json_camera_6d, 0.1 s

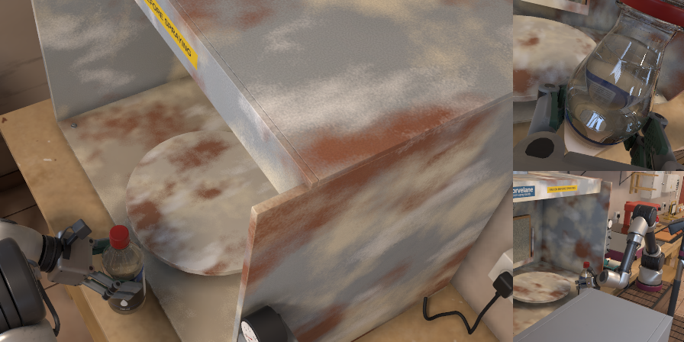R -240 186 1311, 81 26 53, 14 79 -59, 73. Camera 1283, 9 -61 -79
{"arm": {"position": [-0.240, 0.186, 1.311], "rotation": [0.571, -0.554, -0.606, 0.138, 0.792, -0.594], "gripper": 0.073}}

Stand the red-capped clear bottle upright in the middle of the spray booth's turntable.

{"arm": {"position": [-0.239, 0.186, 1.311], "rotation": [0.571, -0.555, -0.605, 0.138, 0.792, -0.595], "gripper": 0.063}}
